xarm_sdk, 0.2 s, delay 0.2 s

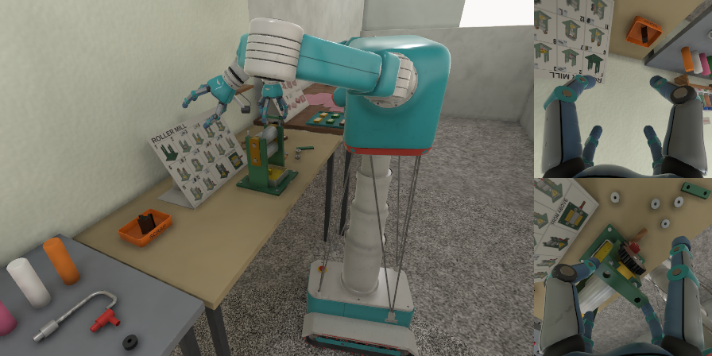R 402 -99 264, 2 0 -100, -96 26 -2, 83, tips 0 -49 123, 83 0 119, 0 48 123, -75 0 122. L 546 237 382, 77 10 -63, -53 66 -54, 96, tips 0 55 123, 55 0 123, 0 -55 123, -55 0 123. Base. Camera 152 1015 619, 22 -84 -49, -97 -22 -6
right.set_servo_cartesian([401.6, -99.4, 263.7, -178.8, 0.6, -105.2])
right.set_gripper_position(561)
right.move_thumb(0.0, -48.8, 122.9)
right.move_index(83.0, 0.0, 118.8)
right.move_middle(0.0, 47.9, 123.0)
right.move_ring(-75.4, 0.0, 121.7)
left.set_servo_cartesian([545.5, 237.2, 381.5, -139.4, 33.8, -115.7])
left.set_gripper_position(649)
left.move_thumb(0.0, 54.7, 123.3)
left.move_index(55.1, 0.0, 123.0)
left.move_middle(0.0, -55.0, 123.5)
left.move_ring(-54.7, 0.0, 123.3)
base.move(0.0, 0.0, 0.0)

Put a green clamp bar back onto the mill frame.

right.set_servo_cartesian([402.2, -98.9, 260.0, -179.6, 0.6, -105.2])
right.set_gripper_position(462)
right.move_thumb(0.0, -39.9, 122.3)
right.move_index(82.9, 0.0, 118.8)
right.move_middle(0.0, 34.3, 122.0)
right.move_ring(-75.1, 0.0, 121.8)
left.set_servo_cartesian([545.6, 237.2, 381.5, -139.4, 33.8, -115.7])
left.set_gripper_position(651)
left.move_thumb(0.0, 55.4, 123.3)
left.move_index(55.4, 0.0, 123.1)
left.move_ring(-55.8, 0.0, 123.1)
